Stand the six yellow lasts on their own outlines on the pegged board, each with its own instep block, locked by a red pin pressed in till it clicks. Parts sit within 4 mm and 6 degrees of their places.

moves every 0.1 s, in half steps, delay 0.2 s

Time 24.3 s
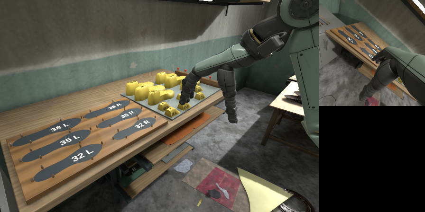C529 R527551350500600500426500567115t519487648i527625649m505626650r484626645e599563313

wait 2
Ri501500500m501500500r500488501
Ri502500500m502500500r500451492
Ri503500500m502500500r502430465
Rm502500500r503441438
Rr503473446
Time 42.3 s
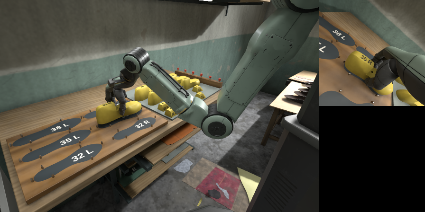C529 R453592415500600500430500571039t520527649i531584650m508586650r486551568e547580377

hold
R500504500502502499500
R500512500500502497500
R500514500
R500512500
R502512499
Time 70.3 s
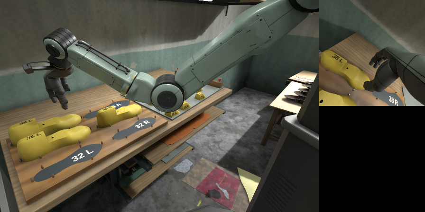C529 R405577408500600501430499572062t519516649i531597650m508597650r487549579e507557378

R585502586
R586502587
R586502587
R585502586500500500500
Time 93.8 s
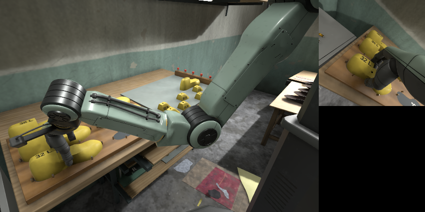C529 R425596351502600502430500571041t520525648i531584651m509587650r487552568e525570353

R520418525t500495500i499506499m500505499r500497508
R542434556r500499507
R562462586m499499500r500500505
R573484600t499501500
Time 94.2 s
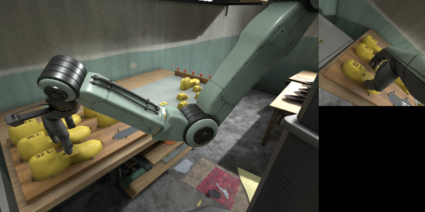C529 R427581355501600501430500571056t520518649i531593650m509594649r487548575e523569355

R576496603r500500502
R576502603
R577502605500500500500
R576500603
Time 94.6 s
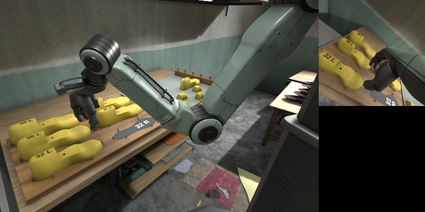C529 R443577377501600501430500571055t519519649i530593650m508594649r487549579e534576365

R578500602
R576502600500500497500
R575502602
R573500603502500499500
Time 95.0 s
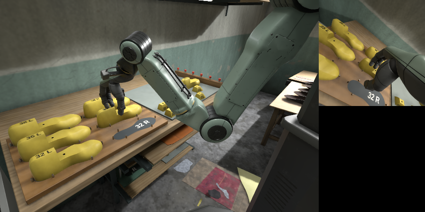C529 R460577399500600501430500571055t519519649i530593650m508593649r487549580e547580373

R575500602
R573500600
R573500596502500499500
R569500594
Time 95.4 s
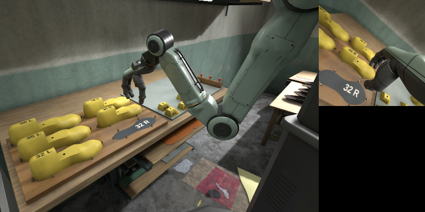C529 R476578421501600500429500570055t519519649i530593650m508593649r487549580e556582379

R567500592500500500500
R569500594
R570500595
R571500597503500500500
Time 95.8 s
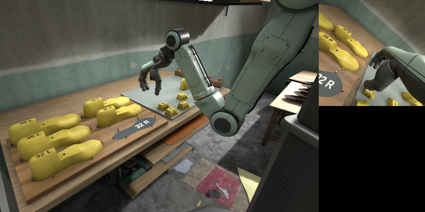C529 R492578442500600500429500570055t519519649i530593650m508593649r487549580e560582385

R573500600
R576500600502500499500
R575500602
R573500600
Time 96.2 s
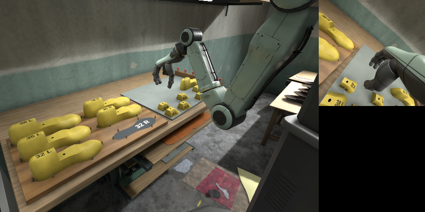C529 R508578464500600500428500570055t519519649i530593650m508593649r487549580e563580395

R573500600
R573500600500500500500
R575498602
R575500602
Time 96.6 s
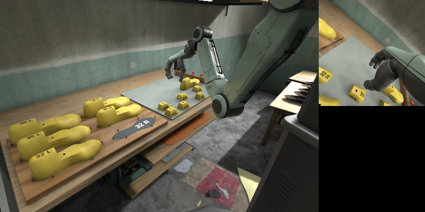C529 R524578486500600500428500569055t519519649i530593650m508593649r487549580e567576408

R575504599
R568508589503500500500
R554510575
R539514556
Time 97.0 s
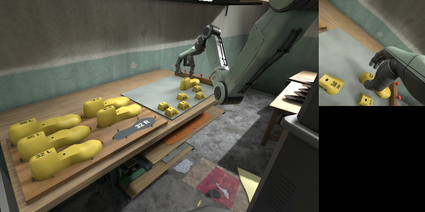C529 R541578508500600499428500569055t519519649i530593650m508593649r487549580e573569423

R524516534
R512516516
R502510506
R498506501502500499500
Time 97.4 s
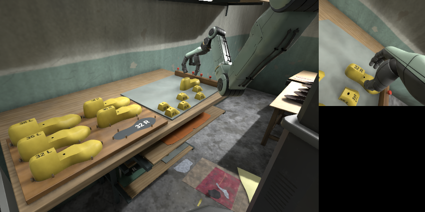C529 R549582519499600499428500569055t519519649i530593650m508593649r487549580e576566427

R499502498
hold
hold
hold
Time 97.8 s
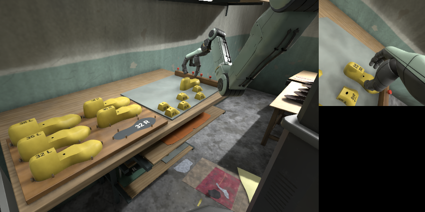C529 R549583520500600500428500569055t519519649i530593650m508593649r487549580e576566427

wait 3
R497500500
hold
hold
R500502500
R500514500
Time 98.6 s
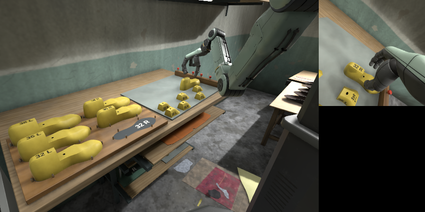C529 R549583520500600500428500569055t519519649i530593650m508593649r487549580e576567427

R500530500500498500500
R499544498
R499550498
R500550500
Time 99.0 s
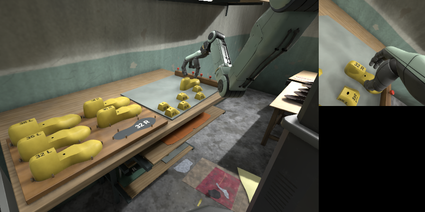C529 R549589519500600500427500568055t519519649i530593650m508593649r487549580e576568425

R500544500
R500534500
R500524500
hold
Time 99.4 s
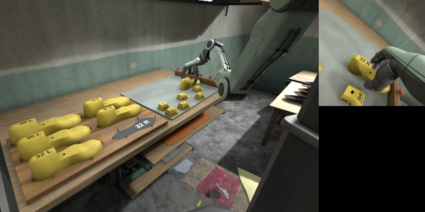C529 R549598519500600500427500568055t519519649i530593650m508593649r487549580e576570422

hold
R500500500
hold
Rt500502500i500499500m500499500
Rt500505500i500496500m500496500
hold
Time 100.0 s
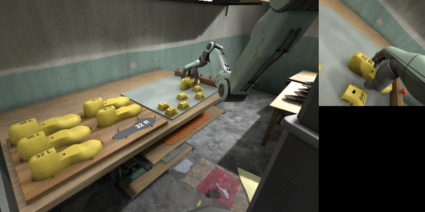C529 R549600520500600500427500568055t519519649i530593650m508593649r487549580e576570421

Rt500504500i500496500m500496500
Rt500504500i500496500m500496500
Ri500496500m500496500
Rt500504500i500496500m500496500
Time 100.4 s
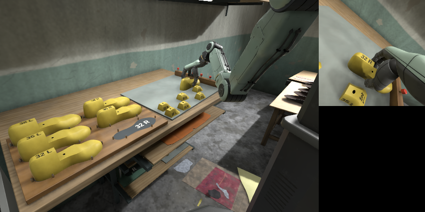C529 R549600520500600500427500568044t519525649i530588650m508588649r487549580e576570421

Rt500504500i500496500m500501500
Rt500499500i500501500m501500500
Rt501513497i500495499m500493498r500500498
Rt502527493i499487497m500486496r500500496
Rt504536488i498481495m499482494
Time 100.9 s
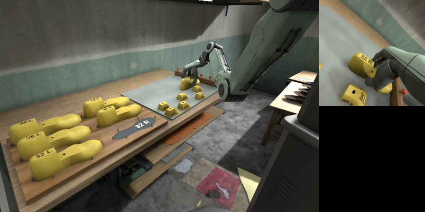C529 R549600520500600500427500568040t520528648i531586650m508587650r487549579e576570421

R500496500r500500496
R500480500t503536488i498481495m499482494r500500497
R500458500r500500497
R499428498r500501497
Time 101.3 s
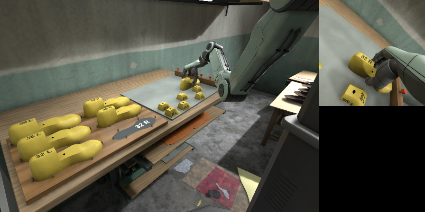C529 R549599519500600500427500568036t520530648i530584650m508586649r487549574e576570421

R495406494
R484404477t504536487r500501497
R472416458
R458444434r500501497
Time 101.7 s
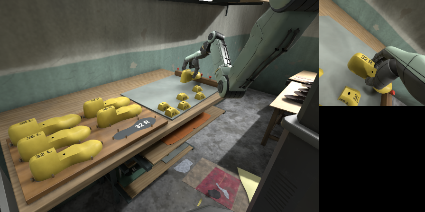C529 R547581517500600501427499568036t519529648i531584650m508585649r487550571e575567426

R450470417
R444490409
R444496409
R444498409497502500500
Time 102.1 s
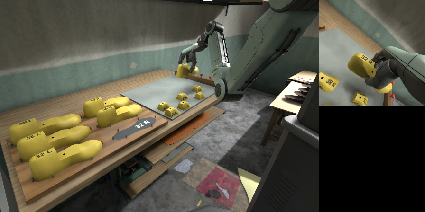C529 R537573501500600501427499568036t519530648i531584650m509586650r487551568e571572418

R444500409
R444500409
R444498409
R444498409
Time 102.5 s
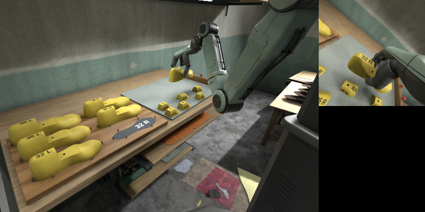C529 R525573481500600501428500569036t519530648i531584650m509586650r487551568e566577405

R444498409498500501500
R445498411
R445498411
R445498411
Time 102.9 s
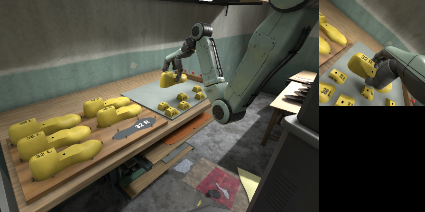C529 R512573461500600501428500570036t519530648i531584650m509586650r487551568e563581393

R445498411500502500500
R445498411
R445498411
R445498411
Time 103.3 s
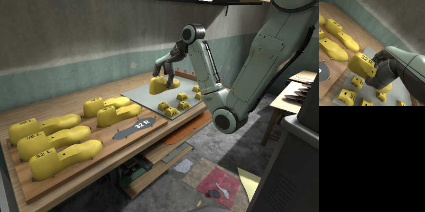C529 R500573442500600501429500570036t519530648i531584650m509586650r487551568e562583384

R445498411498500501500
R446498412
R445498411
R445498411
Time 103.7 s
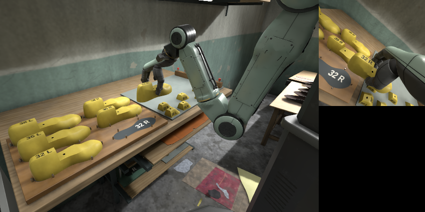C529 R488573422500600501429499571036t519530648i531584650m509586650r487551568e560583377

R446502412498500501500
R448514414
R452530423497500500500
R470554452
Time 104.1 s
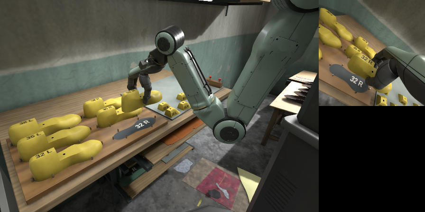C529 R476575402500600501430499571036t519530648i531584650m509586650r487551568e556583372

R490568480498500501500
R499560496
R501540502
R501522502
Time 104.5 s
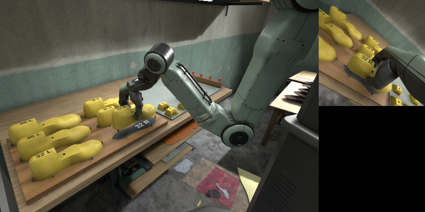C529 R472588395500600500430500571036t519530648i531584650m509586650r487551568e563584370

R500510500
Rt505536488r500501499
R501498502
hold
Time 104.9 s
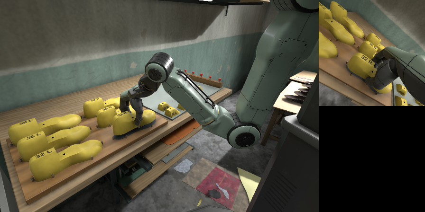C529 R472592395500600500430500571036t519530648i531584650m509586650r487551568e566584369

hold
hold
R500504500502502499500
R499510498503504498500
R499514498
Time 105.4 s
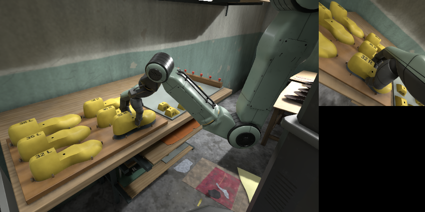C529 R472592396500600500430500571036t520529648i531584650m509585650r487552567e566584369

R500514500
R501512502
R500512500
hold
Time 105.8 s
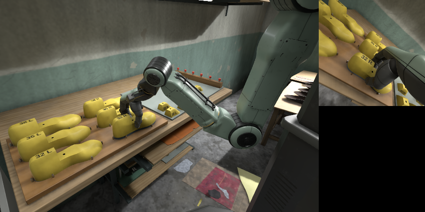C529 R471595396501600501431500572036t520529648i531584650m509585650r487552567e567584369

hold
hold
R501500502t503528492i499486497m499486496
R501498502t501510498i500495499m500495499
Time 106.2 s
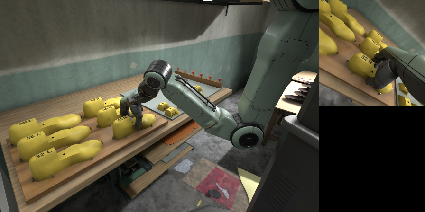C529 R471597396501600501431500572036t520529648i531584650m509585650r487552567e568585369

Rt500499500i500501500m500501500
hold
hold
R502496499t500500499i500501500m500501500
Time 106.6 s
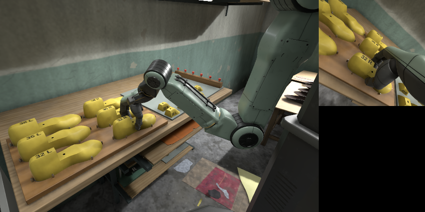C529 R471596396501600501431500572040t520527649i531586650m509587650r487552567e568585369

R502480499t500498500i500503500m500503500
R501460502t500492500i500507500m500507500r500499504
R505436509t500491500i500508500m500508500r500497507
R512422521t500494500i500505500m500504500r500497509
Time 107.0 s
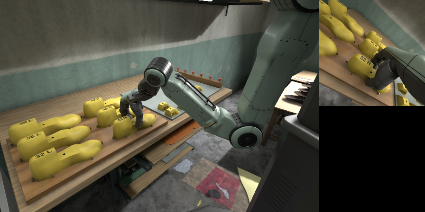C529 R472592396501600501431499572046t520524649i531589650m509591650r487551568e565584369

R530434548499498498500i500501500m499500500r500498508
R547456573
R557478585499498498500t500501500r500500503
R561492587499498498500m500499500
